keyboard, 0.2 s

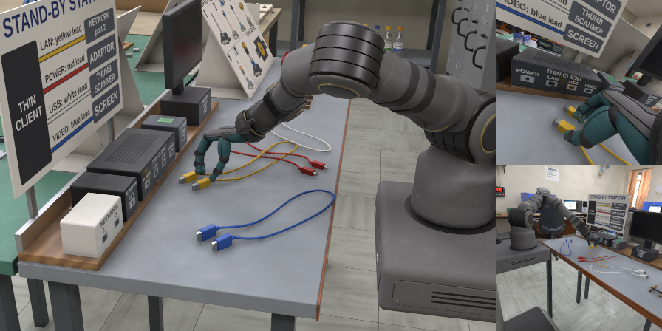R -73 522 1072, -33 92 -22, -71 -9 70, 24, tips 13 21 105, 18 58 106, 4 58 106. Base. Camera 552, 1 43 90, 100 -2 0

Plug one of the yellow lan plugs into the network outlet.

> a1 f8 s2
